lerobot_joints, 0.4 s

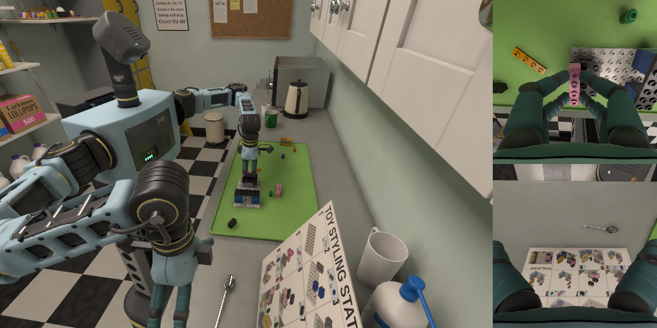R joints 100 67 -81 97 96 -108 -74, 466 -351 222, 0 0 -100, -25 97 0, 112, tips 19 -95 113, 19 94 113, -19 94 113, -19 -94 113. L joints 81 68 -87 131 -96 90 -11, 363 229 68, -1 2 -100, 28 -96 -3, 9, tips 19 12 130, 19 -13 131, -19 -13 131, -19 12 131. Torso joints 730. Base. Camera 646 -520 636, -31 77 -55, 93 37 0
{"right_j1.pos": 100.2, "right_j2.pos": 66.6, "right_j3.pos": -80.7, "right_j4.pos": 96.5, "right_j5.pos": 96.3, "right_j6.pos": -107.8, "right_j7.pos": -73.5, "right_grip.pos": 100, "right_thumb_x.pos": 18.6, "right_thumb_y.pos": -94.6, "right_thumb_z.pos": 112.6, "right_index_x.pos": 18.6, "right_index_y.pos": 94.2, "right_index_z.pos": 113.3, "right_middle_x.pos": -18.6, "right_middle_y.pos": 94.2, "right_middle_z.pos": 113.3, "right_ring_x.pos": -18.6, "right_ring_y.pos": -94.2, "right_ring_z.pos": 113.3, "left_j1.pos": 81.3, "left_j2.pos": 68.3, "left_j3.pos": -86.9, "left_j4.pos": 130.9, "left_j5.pos": -96.0, "left_j6.pos": 89.7, "left_j7.pos": -11.1, "left_grip.pos": 8, "left_thumb_x.pos": 18.6, "left_thumb_y.pos": 11.9, "left_thumb_z.pos": 130.3, "left_index_x.pos": 18.6, "left_index_y.pos": -13.2, "left_index_z.pos": 131.0, "left_middle_x.pos": -18.6, "left_middle_y.pos": -13.4, "left_middle_z.pos": 130.6, "left_ring_x.pos": -18.6, "left_ring_y.pos": 11.7, "left_ring_z.pos": 130.7, "t1.pos": 729.9, "forward.pos": 0.0, "left.pos": 0.0, "turn_left.pos": 0.0}

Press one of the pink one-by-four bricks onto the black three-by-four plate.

{"right_j1.pos": 100.2, "right_j2.pos": 66.4, "right_j3.pos": -80.7, "right_j4.pos": 96.3, "right_j5.pos": 96.3, "right_j6.pos": -107.9, "right_j7.pos": -73.5, "right_grip.pos": 100, "right_thumb_x.pos": 18.6, "right_thumb_y.pos": -94.6, "right_thumb_z.pos": 112.6, "right_index_x.pos": 18.6, "right_index_y.pos": 94.5, "right_index_z.pos": 113.1, "right_middle_x.pos": -18.6, "right_middle_y.pos": 94.5, "right_middle_z.pos": 113.1, "right_ring_x.pos": -18.6, "right_ring_y.pos": -94.5, "right_ring_z.pos": 113.1, "left_j1.pos": 80.8, "left_j2.pos": 68.3, "left_j3.pos": -87.3, "left_j4.pos": 130.6, "left_j5.pos": -96.6, "left_j6.pos": 89.2, "left_j7.pos": -11.3, "left_grip.pos": 0, "left_thumb_x.pos": 18.6, "left_thumb_y.pos": -8.1, "left_thumb_z.pos": 120.3, "left_index_x.pos": 18.6, "left_index_y.pos": 18.6, "left_index_z.pos": 111.0, "left_middle_x.pos": -18.6, "left_middle_y.pos": 17.5, "left_middle_z.pos": 111.7, "left_ring_x.pos": -18.6, "left_ring_y.pos": -18.1, "left_ring_z.pos": 111.7, "t1.pos": 729.6, "forward.pos": -0.1, "left.pos": 0.0, "turn_left.pos": 0.0}
